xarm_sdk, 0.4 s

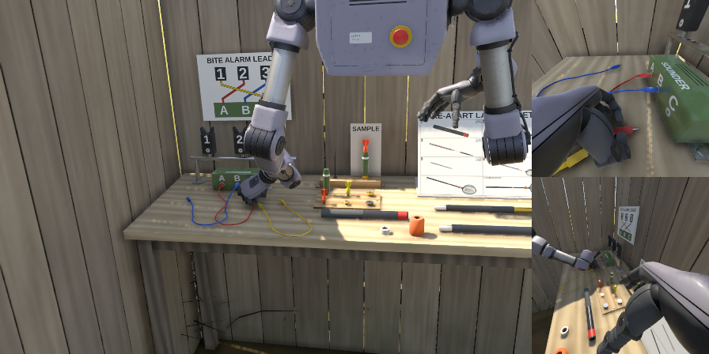R 298 -123 304, -41 32 -85, 52 85 7, 96, tips 15 -12 123, 26 105 124, 5 106 125, -16 106 122, -40 102 103. L 272 484 7, 50 15 -85, 43 -90 10, 8, tips 16 -30 108, 22 -63 109, 5 -44 74, -11 -40 66, -27 -37 60. Base. Camera -1261 -185 696, 87 35 -34, 35 -93 -6
right.set_servo_cartesian([298.4, -123.1, 304.2, 175.1, -30.9, 151.4])
right.set_gripper_position(850)
right.move_thumb(15.0, -12.1, 123.1)
right.move_index(25.9, 105.5, 124.4)
right.move_middle(5.0, 106.4, 125.3)
right.move_ring(-16.1, 106.2, 121.7)
right.move_little(-39.7, 102.0, 103.2)
left.set_servo_cartesian([271.6, 483.9, 7.2, 173.5, -31.1, 29.3])
left.set_gripper_position(75)
left.move_thumb(15.5, -29.9, 108.2)
left.move_index(22.3, -63.1, 109.4)
left.move_middle(5.0, -43.7, 73.9)
left.move_ring(-11.3, -39.7, 66.5)
left.move_little(-27.0, -37.4, 59.7)
base.move(0.0, 0.0, 0.0)

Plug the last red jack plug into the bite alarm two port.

right.set_servo_cartesian([298.1, -123.0, 304.2, 175.1, -31.0, 151.4])
right.move_thumb(15.0, -12.0, 123.1)
right.move_index(25.9, 105.4, 124.4)
right.move_middle(5.0, 106.3, 125.3)
right.move_ring(-16.1, 106.2, 121.8)
left.set_servo_cartesian([274.2, 484.3, -8.0, 173.5, -31.1, 29.3])
left.set_gripper_position(4)
left.move_thumb(15.5, -33.9, 108.2)
left.move_index(22.1, -55.4, 109.4)
left.move_middle(5.0, -43.7, 74.0)
left.move_ring(-11.5, -39.7, 66.6)
left.move_little(-26.5, -37.2, 58.9)
base.move(-0.1, 0.0, 0.0)
